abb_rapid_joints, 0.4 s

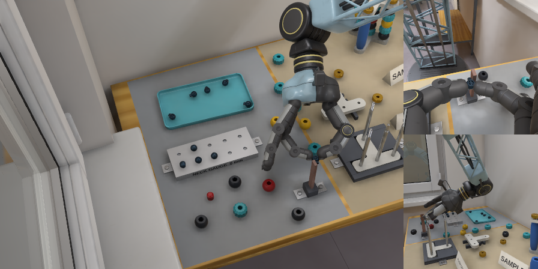R joints 20 62 47 97 -6 88 -47, 503 188 876, -86 17 -47, 20 98 0, 7, tips 0 -16 158, 30 95 176, 0 14 161, -30 94 177. Torso joints 447. Base. Camera -47 462 1715, 62 -6 -78, -19 -98 -8
MoveAbsJ [20.5,62.3,46.8,97.1,-6.0,88.2,-46.8], vmax, fine, tool0;
g_MoveTo 7.1;
Set_thumb [0.0,-16.3,158.4];
Set_index [30.3,94.9,176.4];
Set_middle [0.0,14.1,161.0];
Set_ring [-30.3,94.3,176.7];
Set_torso [447.2];
Set_base [0.0,0.0,0.0];

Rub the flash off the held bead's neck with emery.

MoveAbsJ [20.2,62.9,46.5,97.3,-6.3,87.5,-46.9], vmax, fine, tool0;
g_MoveTo 0.0;
Set_thumb [0.0,-6.5,151.8];
Set_index [30.3,95.3,176.2];
Set_middle [0.0,-2.9,150.0];
Set_ring [-30.3,94.3,176.8];
Set_base [-0.1,0.0,0.0];
